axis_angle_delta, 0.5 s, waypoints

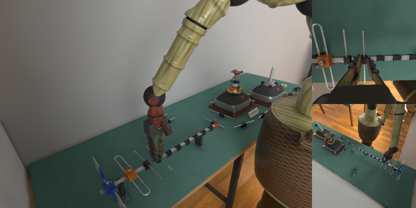R 401 474 862, 0 1 -100, 7 -100 0, 19. Base. Camera -126 794 1432, 75 -47 -47, -55 -83 -5

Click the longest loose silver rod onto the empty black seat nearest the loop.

position: -0.1 -0.1 0.3; rotation: -0.16 0.13 -0.98 0.5; gripper: 3.4
base: 0.0 0.0 0.0
